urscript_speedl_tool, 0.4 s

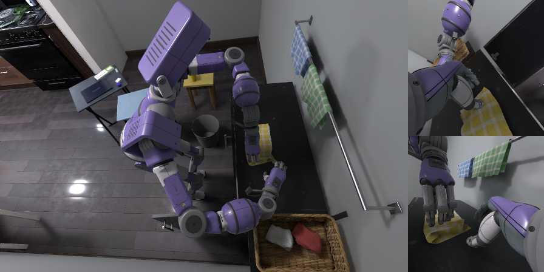R 184 898 345, 2 76 65, 67 -50 55, 50, tips 15 15 125, 21 79 125, 4 79 125, -12 80 122. L 101 885 415, 10 100 -1, 4 0 100, 39, tips 13 -20 124, 22 -74 126, 4 -74 126, -13 -74 121. Base. Camera 1750, -13 84 52, 99 15 0

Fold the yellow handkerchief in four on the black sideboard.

speedl(in_tool([-0.019, -0.010, -0.018, 0.03, -0.03, -0.24]), a=5) # right
rq_move(123) # right
set_thumb([0.000, 0.000, 0.000]) # right
set_index([0.000, 0.000, 0.000]) # right
set_middle([0.000, 0.000, 0.000]) # right
set_ring([0.000, 0.000, 0.000]) # right
speedl(in_tool([0.007, -0.036, 0.048, -0.01, 0.01, 0.00]), a=5) # left
rq_move(156) # left
set_thumb([0.006, -0.004, 0.000]) # left
set_index([-0.002, 0.002, -0.002]) # left
set_middle([0.000, 0.001, -0.002]) # left
set_ring([0.000, 0.000, 0.000]) # left
set_base([0.000, 0.000, 0.000])
